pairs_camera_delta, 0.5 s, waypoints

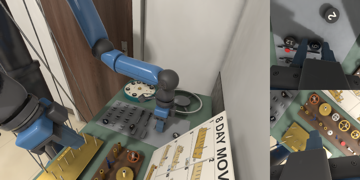R -142 127 331, 43 62 66, 43 50 -75, 0. L 112 152 584, 1 83 56, -41 51 -75, 35. Base. Camera 477, -2 -83 -56

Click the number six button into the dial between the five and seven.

R: position x=+0 y=+0 z=+0 | L: position x=+0 y=+0 z=+0 grip=-35 | base forward=+0 left=+0 turn_left=+0.0
